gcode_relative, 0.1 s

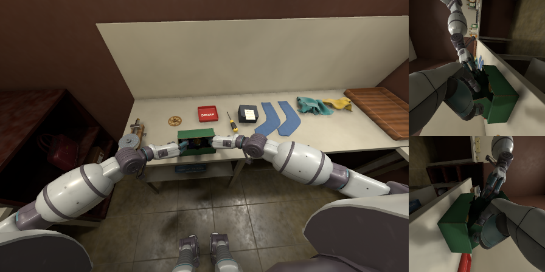R 550 -97 102, 78 22 -58, -13 97 19, 0, tips 20 50 151, 29 67 153, 6 69 153. L 508 99 127, 78 -23 -58, 15 97 -19, 36, tips 21 -29 152, 29 -84 154, 6 -86 154. Base. Camera 108 -7 733, 58 -5 -81, -9 -100 0

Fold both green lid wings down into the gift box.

T1 M100 (middle) -0.3 -1.3 -0.2
T2 G91 G1 X-8.1 Y11.9 Z3.9 A1.4 B2.4 C-1.1 S54.2
T2 M100 (thumb) -0.2 2.8 0.2
T2 M100 (index) 0.5 -3.3 -0.1
T2 M100 (middle) 0.0 -3.7 -0.1
